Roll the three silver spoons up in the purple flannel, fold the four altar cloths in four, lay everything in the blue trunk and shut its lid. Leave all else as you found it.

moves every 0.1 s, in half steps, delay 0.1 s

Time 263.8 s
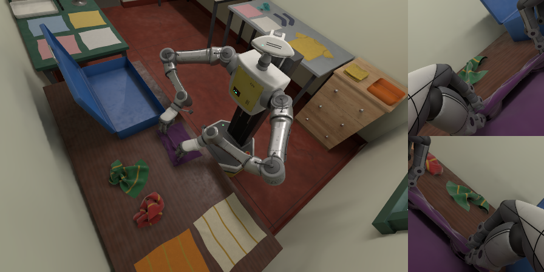C557 R470738404479594475439467427000t517543635i526556636m507555636r489545564e467694519 L497739368469594488588533533000t518456633i525441636m507443634r489455564e601679325

R506498505502502497500t500501499i499502499m500502499r500498507 L506496502502498494500t499507501i500496500m500493501r500502507
R505498504505500497500t500498499i499505499m500505500 L505498504502498494500i500496500
R505498504505500497500t500498500i500502500m500503500 L505498504502498494500t500503500i500497500m500497500
R505498504507502495500t499495500i500505500m500506500 L505498504502498494500t500502500i500497500m500498500
R506498505507502495500i500503500m500503500 L505496504503498492500t500503500i500497500m500497500
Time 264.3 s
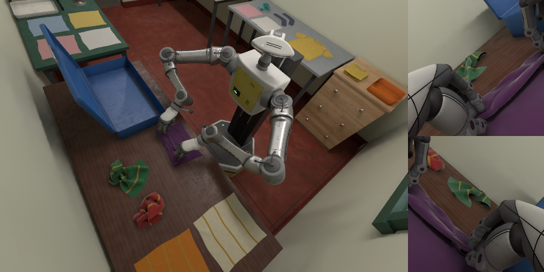C557 R471739405482596479437473427004t517540634i526561635m507561635r489543571e466692519 L499739368474596490589528536011t516463634i525436635m507435635r489457571e600677325

R506498505507502495500t499494500i500505500m500505500 L505496504503498492500i500497500e490480503
R505498504505502494500t500497500i500502500m500502500 L505498504503498492500t499503500i500497500m500497500
R505498504505502494500t499495500i500505500m500505500 L505498504502498491500t500503500
R506500502508500493500t500498500i500503500m500503500 L505498504503498490500t500503500i500497500m500497500
R506498502508500493500t499496500i500505500m500505500 L503496502505498491500t500503500m500497500
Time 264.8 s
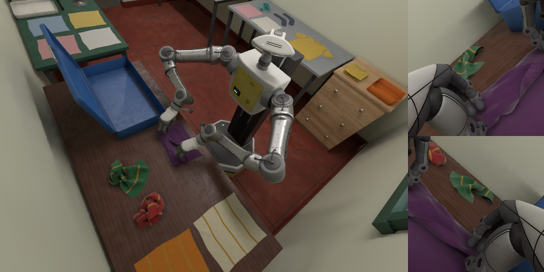C557 R473739406487598485435480426017t516534634i525567635m507568635r489543571e466690517 L500739369482598492590520538020t516468634i525431635m507432635r489457571e598673326

R505496504508502493500i500502500m500502500 L506498502505498491500t500503500i500497500m500497500
R506498505508502493500t499496500i500504500m500504500 L506498502505498491500m500497500
R505498504508502493500 L505496504503498490500t500503500i500497500m500497500
R506498502508502493500t499497500i500503500m500503500e496482486 L502496504503498490500
R506498502509502492500m500502500 L502498504504498488500i500498500
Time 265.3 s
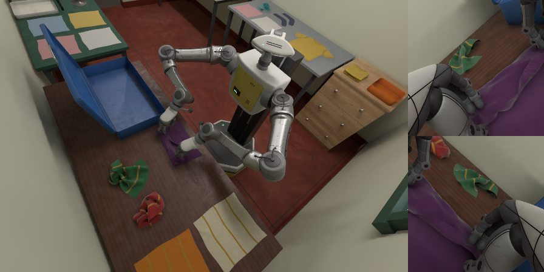C557 R474739407493599492433489426027t515529634i526572635m507572635r489543571e465686515 L501739370491599496591510540028t515472634i525427635m507427635r489457571e596669326

R505498504510502490500 L503498502506498487500
R503496502511502489500t500499500 L505496504507498485500
R506496502516502487500 L503496505508498483500e484472508
R507496501517502485500 L502498504509498482500
R506496502516502487500 L501498506509498482500
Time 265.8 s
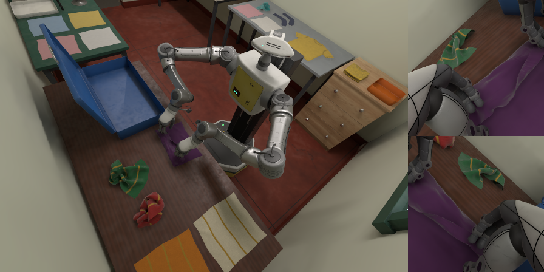C557 R475739408504600504431506427029t515528634i526573635m507574635r489543571e464681511 L502739371505600502591495542029t515472634i526426635m507426635r489457571e592663328

R506498502513502487500 L502498507508498483500
R506498502510502490500 L503498505506498487500
R505498504508502493500 L506498505503498490500
R506498505 L506498505
R508502506 L506500505
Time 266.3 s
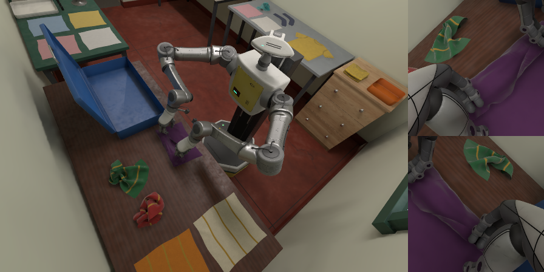C557 R477739409512599512431517429029t515528634i526573635m507574635r489543571e464678508 L503739372516598507589483543029t515472634i526426635m507426635r489457571e589660330

R509504505 L508506506
R509508505 L508508506
R508510506 L508508506
R508510506 L508508506
R508506506 L509506507
